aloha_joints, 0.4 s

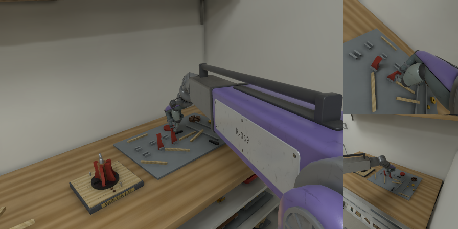R joints 28 84 221 22 -53 -38, 776 -314 77, 0 0 -100, 100 2 0, 0, tips 16 42 122, 17 60 122, 6 37 86, -8 31 75, -18 31 67. Torso joints 698. Base. Camera 50 214 498, 75 -54 -37, -61 -79 -7
[0.494, 1.470, 0.221, 0.378, -0.925, -0.660, 0.00, 0.016, 0.042, 0.122, 0.017, 0.060, 0.122, 0.006, 0.037, 0.086, -0.008, 0.031, 0.075, -0.018, 0.031, 0.067, 0.698, 0.000, 0.000, 0.000]

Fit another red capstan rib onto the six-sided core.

[0.494, 1.502, 0.219, 0.370, -0.954, -0.646, 0.00, 0.021, 0.077, 0.101, 0.022, 0.028, 0.107, 0.006, 0.035, 0.081, -0.008, 0.029, 0.069, -0.016, 0.031, 0.061, 0.698, 0.000, 0.000, 0.000]
